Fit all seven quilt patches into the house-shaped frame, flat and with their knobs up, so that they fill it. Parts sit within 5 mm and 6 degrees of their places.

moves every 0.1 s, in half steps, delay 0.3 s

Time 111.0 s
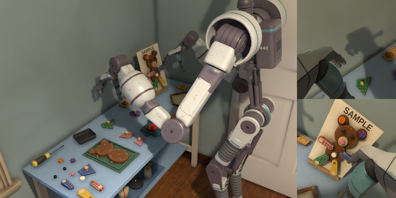C530 R539711728501600500420501561119t521486652i530630654m506630655e647723684 L439699620499600500579500439119t521513652i530370654m506370654e525706533

hold
B500501500
B500503501
B499506502
B499509504
B499513505
B499516506
B498519507
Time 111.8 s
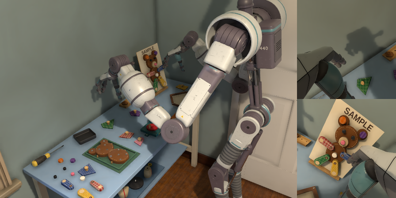C530 R538711727501600500420501560119t521486652i530630654m506630655e646723683 L439699618499600500579500439119t521513652i530370654m506370654e525706532

B498521508
B498524509
B498527510
B497529512
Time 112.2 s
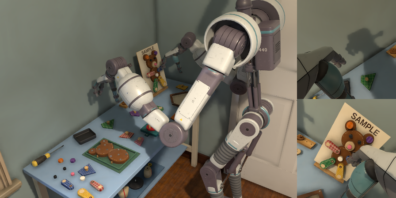C530 R533711720501600500419501559119t521486652i530630654m506630655e642723679 L435699610499600500580500440119t521513652i530370654m506370654e523706525

B497531512
B497533513
B497536513
B496537514
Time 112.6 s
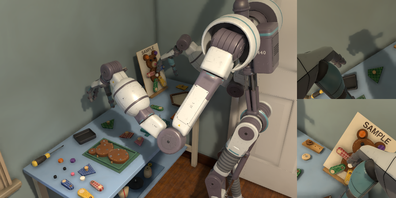C530 R524711708501600500418501557119t521486652i530630654m506630655e634723670 L430699596499600500582500443119t521513652i530370654m506370654e519706513

B496538515
B496540516
B496541516
B496541515
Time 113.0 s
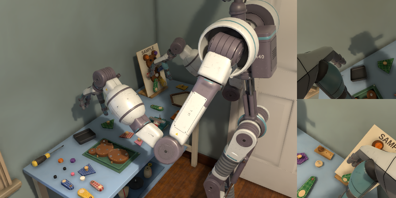C530 R512711692501600500416501554119t521486652i530630654m506630655e624723658 L422699576499600500584500446119t521513652i530370654m506370654e515706497

B496542516
B496542516
B496542516
B496542516
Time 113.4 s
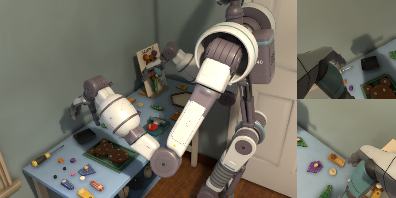C530 R500711673501600500413501550119t521486652i530630654m506630655e613723644 L415699553499600500586500450119t521513652i530370654m506370654e512706478

B496542516
B496541516
B496539515
B496538515
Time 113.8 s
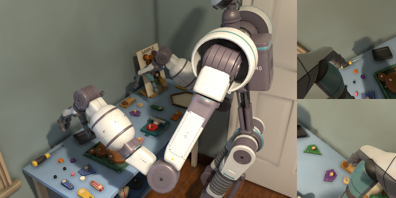C530 R488711652501600500411501546119t521486652i530630654m506630655e602723628 L409699528499600500589500454119t521513652i530370654m506370654e509706458

B496537514
B497535514
B497533513
B497532512
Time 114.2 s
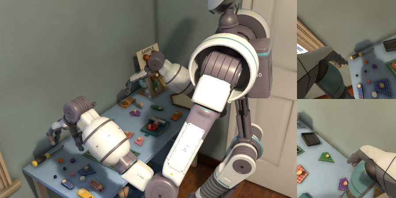C530 R477711632501600500409501542119t521486652i530630654m506630655e592723613 L404699505499600500591500458119t521513652i530370654m506370654e507706440

B497530511
B498527510
B498524509
B498521508
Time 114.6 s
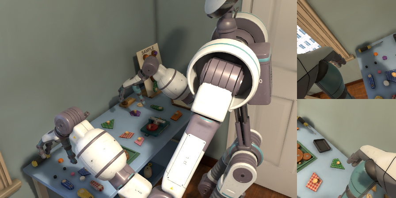C530 R469711615501600500408501538119t521486652i530630654m506630655e585723600 L400699485499600500592500461119t521513652i530370654m506370654e505706423

B498518507
B499516506
B499513505
B499510504
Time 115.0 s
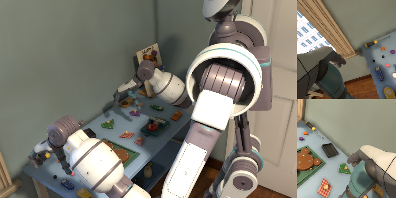C530 R463711602501600500407501536119t521486652i530630654m506630655e579723591 L398699470499600500593500464119t521513652i530370654m506370654e505706411

B499506503
hold
hold
hold
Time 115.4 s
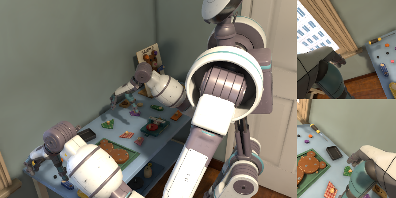C530 R460711594501600500406501534119t521486652i530630654m506630655e577723585 L397699462500600500594500465119t521513652i530370654m506370654e505706405

hold
hold
hold
hold
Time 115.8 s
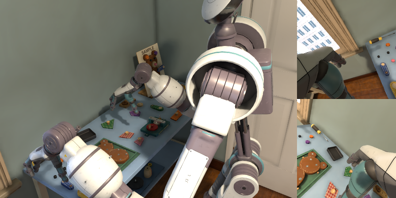C530 R460711594501600500406501534119t521486652i530630654m506630655e576723585 L397699461499600500594500465119t521513652i530370654m506370654e505706404

hold
hold
hold
Ri501500500m501500500
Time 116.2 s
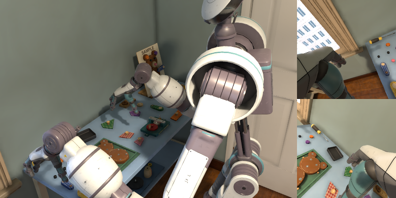C530 R460711594501600500406501534119t521486652i530630654m506630655e576723585 L397699461499600500594500465119t521513652i530370654m506370654e505706404

Ri503500500m502500500
Ri503500500m503500500
hold
hold
hold
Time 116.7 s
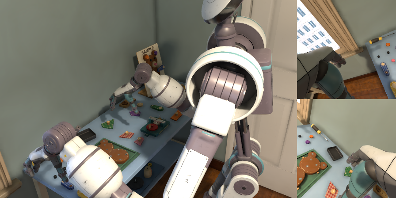C530 R460711594501600500406501534119t521486652i532629654m507630655e576723585 L397699461499600500594500465119t521513652i530370654m506370654e505706404

hold
R482514522500496500500i501497501m500499500
R463528545500494500500t500504501i501493501m500496500
R447544566500490500500t500507502i500490501m500493500
R446554573499484501500t500510501i500490500m500490500
R469572569500482503500t500510500i500491499m500489500
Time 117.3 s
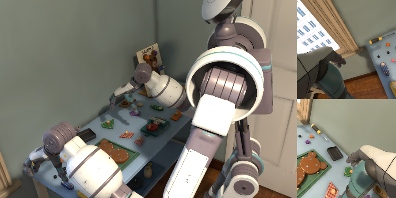C530 R459712595501600500406501533119t521486652i533629654m509630655e576723585 L397699461499600500594500465119t521513652i530370654m506370654e505706404

R498582555500482503500t500510500i500490500m500489500
R532582527500484503500t500509500i500490500m500490500
R554566506500486503500t500510500i500490500m500490500
R559554492500490503500t500510500i500490500m500489500
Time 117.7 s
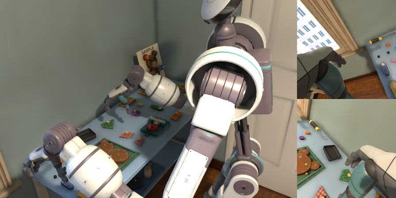C530 R449723609501600500403501524099t522498654i534615655m509619654e575720593 L397699461499600499594500465119t521513652i530370654m506370654e505706404

R548540490501494501500t500510500i500489500m500489500
R527522492500496500500t500510500i500489500m500489500
R511508497t500509500i500489500m500489500
Rt500509500i500489500m500489500
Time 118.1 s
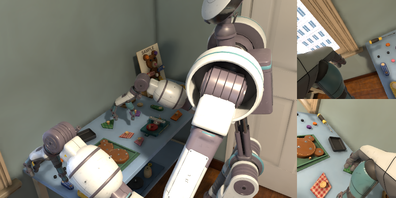C530 R458737612500600500401500514074t522509654i534602655m509605654e590721595 L397699461499600500594500465119t521513652i530370654m506370654e505706404

Rt500509500i500495500m500490500
Rt500510500i500495500m500495500
R497510486t500510500m500495500
R492528462t500503499i500496499m500497499
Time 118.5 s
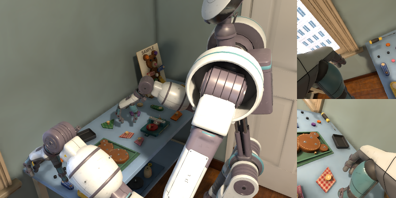C530 R462740611500600500401500512048t522521654i534588655m509591655e594721594 L397699461499600500594500465119t521513652i530370654m506370654e505706404

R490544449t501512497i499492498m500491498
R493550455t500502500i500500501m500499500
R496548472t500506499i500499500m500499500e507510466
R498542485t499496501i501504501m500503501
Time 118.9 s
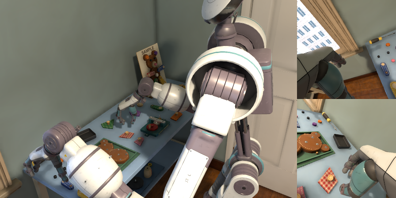C530 R461743608500600500401500513031t522532653i534583654m509584654e594722592 L397699461499600499594500465119t521513652i530370654m506370654e505706404

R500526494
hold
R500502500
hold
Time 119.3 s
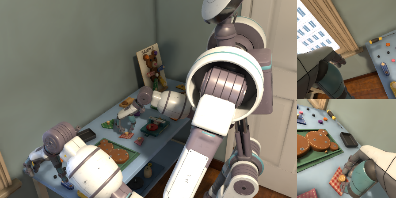C530 R460752601500600500401500512023t522537652i533580654m509581654e595724585 L397699461499600500594500465119t521513652i530370654m506370654e505706404

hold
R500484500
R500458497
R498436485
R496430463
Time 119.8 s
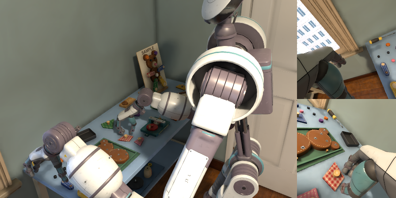C530 R460754600500600500401500512029t521533653i534583655m509582654e596724585 L397699461499600499594500465119t521513652i530370654m506370654e505706404

R496468458
R495526468
R497564483
R500560494
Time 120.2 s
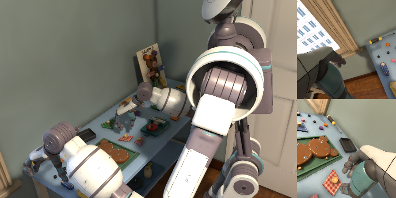C530 R459741596500600500401500512029t521533653i534583655m509582654e593724585 L397699461499600499594500465119t521513652i530370654m506370654e505706404

R500538500
R500522500
R500510500
hold
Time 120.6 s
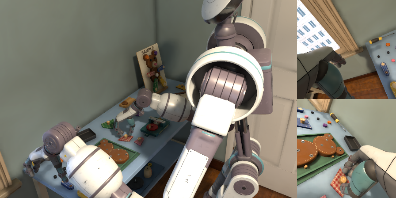C530 R459752593500600500401500512029t521533653i534583655m509582654e594725582 L397699461499600499594500465119t521513652i530370654m506370654e505706404

hold
Rt500501500i500499500
R500502500t500504500i500495500m500497500
Rt500505500i500494500m500495500
Ri500494500
Rt500504500i500494500m500495500
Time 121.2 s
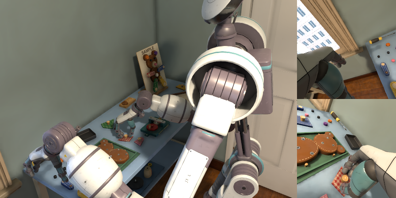C530 R459753593500600500401500512029t521533653i534583655m509582654e595725581 L397699461499600499594500465119t521513652i530370654m506370654e505706404

Rt500504500i500494500m500495500
Rt500504500i500494499m500495500
Rt500499500i499499499m500495500
R500496500m500495500
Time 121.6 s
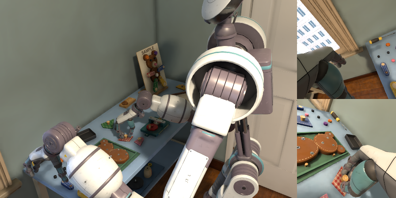C530 R459754593500600500401500512017t521538653i534575655m509577654e595725581 L397699461499600499594500465119t521513652i530370654m506370654e505706404

R501472501m500495500
R506440505500504500500m500495500
R515408514500516500500t500503500m500500499
R529392524500530500500t501506499i500498500m500500499
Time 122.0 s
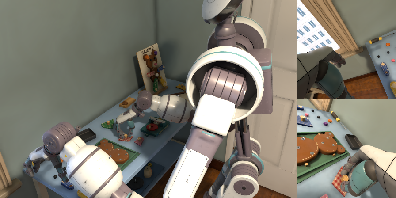C530 R459754593500600500401500512013t521538653i534573655m509570655e595725581 L397699461499600499594500465119t521513652i530370654m506370654e505706404

R550396543500542500500t501510498i500496499m500499499
R570412560500548500500i499495498m500497498e509506476
R586438575500548497500t501509498i499493498m500496499e526506478
R596458581500548497500
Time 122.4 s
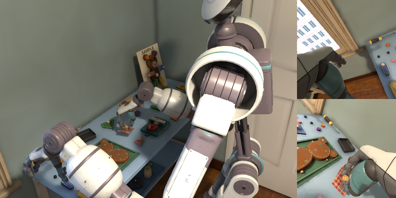C530 R462737595500600500403500523011t521539653i534574655m509568654e593725581 L397699461499600500594500465119t521513652i530370654m506370654e505706404

R602478587500548497500
R604492588501548499500e561496496
R604502591501548499500e564494502
R604508591501550499500e568490509
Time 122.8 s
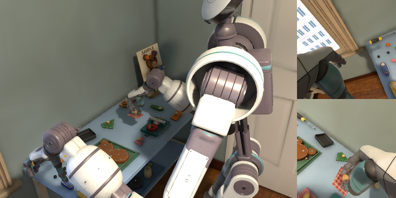C530 R478723609499600499415500553008t521541653i534573655m509566654e598726577 L397699461499600500594500465119t521513652i530370654m506370654e505706404

R604514588501550499500e562490500
R602518590503548497500e552492488
R602522590501548496500e539496476
R602522590501550499500e529496475
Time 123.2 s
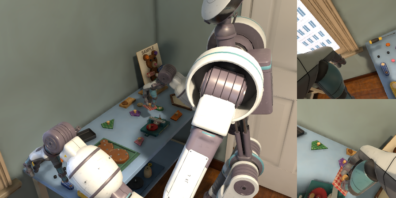C530 R499722627499600499438500578008t521541653i534573655m509566654e611725576 L397699461500600500594500465119t521513652i530370654m506370654e505706404

R602524587501550499500e538492492
R604524588501548499500e540488507
R604522591503548497500e537486516
R602524590501548499500e521492506
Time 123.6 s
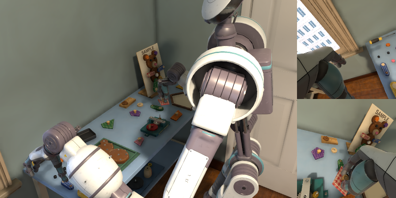C530 R519726645499600499468501595008t521541653i534573655m509566654e619724572 L397699461499600500594501465119t521513652i530370654m506370654e505706404

R602530587500548497500e506498500
R596536581500548497500e496502496
R578552566503540497500e494504492
R554564547503528497500e499504486
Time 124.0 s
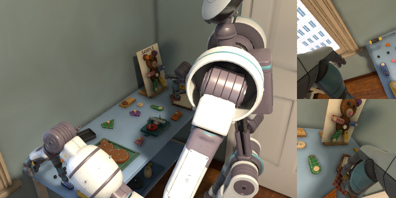C530 R540730663499600500501500600008t521541653i534573655m509566654e626722573 L397699461499600500594500465119t521513652i530370654m506370654e505706404

R529566524501516499500e518496495
R509552508e536486509
R503534500e532488510
hold
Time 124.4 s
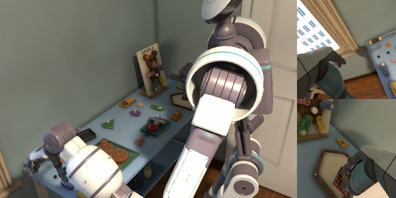C530 R556740676500600499528501596008t521541653i534573655m509566654e625722572 L397700461500600499594500465119t521513652i530370654m506370654e505706404

hold
Rt502508498i498493498m500499500
hold
hold
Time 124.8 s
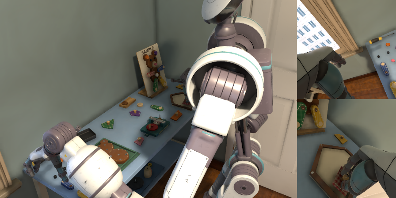C530 R558747677500600500531500595008t521541653i534573655m509566654e630720573 L397699461500600499594500465119t521513652i530370654m506370654e505706404

R501502499
R504504496500502500500
R507506495500504500500
R507506495499504499500
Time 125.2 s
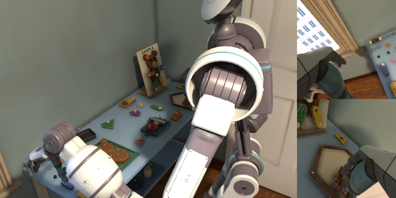C530 R557747677500600500531500595008t521541653i534573655m509566654e630720573 L397699461499600499594500465119t521513652i530370654m506370654e505706404

R507508493499504499500
R507508493497504500500
R505508494499504501500
R501508499
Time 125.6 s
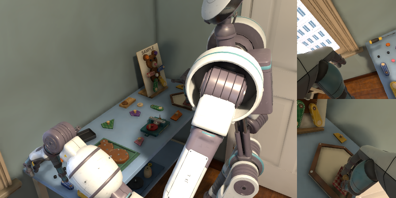C530 R559748676500600500533500594008t521541653i534573655m509566654e630721572 L397699461499600500594500465119t521513652i530370654m506370654e505706404

R501512499
R500512500
R501510499
R501506496
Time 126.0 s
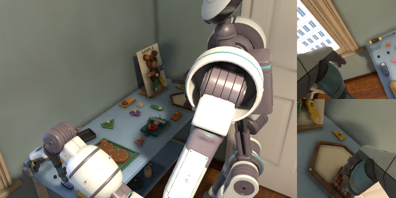C530 R559750675499600499535502594008t521541653i534573655m509566654e630721570 L397699461499600500594500465119t521513652i530370654m506370654e505706404

R503504494e508496500
R501502493e517492508
Re519492512
R501504499
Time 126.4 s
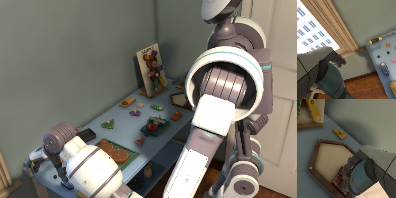C530 R560752675499600499535501594008t521541653i534573655m509566654e630721569 L397699461499600499594500465119t521513652i530370654m506370654e505706404

R501506499
hold
hold
hold
